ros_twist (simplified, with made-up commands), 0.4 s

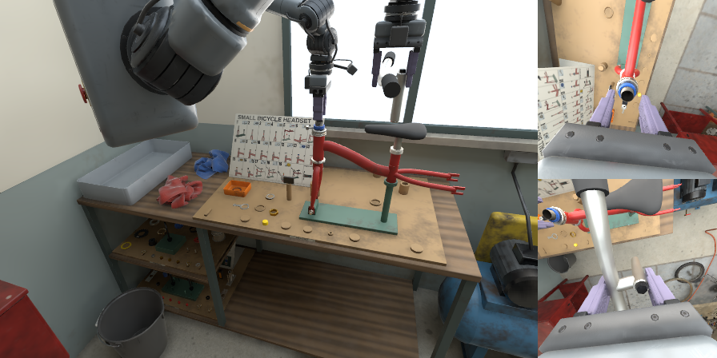R 515 -240 539, 0 0 -100, 64 -77 1, 61. L 508 2 404, 0 0 -100, -77 -64 0, 44. Base. Camera -79 -694 698, 42 75 -50, 85 -52 -6

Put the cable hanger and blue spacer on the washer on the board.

right_twist: {linear: {x: 0.000, y: 0.000, z: 0.000}, angular: {x: 0.00, y: 0.00, z: 0.00}}
right_gripper: {position: 0.051}
left_twist: {linear: {x: -0.001, y: 0.000, z: -0.048}, angular: {x: 0.00, y: 0.00, z: 0.02}}
left_gripper: {position: 0.044}
cmd_vel: {linear: {x: 0.000, y: 0.000}, angular: {z: 0.000}}
